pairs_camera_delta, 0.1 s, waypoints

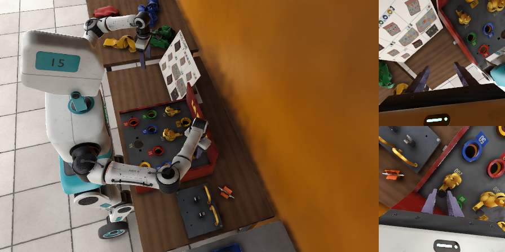R 31 140 1423, -6 55 83, -77 -56 32, 32. L -238 -357 1513, -6 55 83, -22 80 -55, 80. Base. Camera 1400, 6 -56 -83

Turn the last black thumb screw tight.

R: position x=+0 y=+0 z=+0 rotation rx=-0.1 ry=+0.1 rz=-0.2 grip=-32 | L: position x=+0 y=+0 z=+0 rotation rx=+0.0 ry=-0.1 rz=-0.2 | base forward=+0 left=+0 turn_left=+0.0
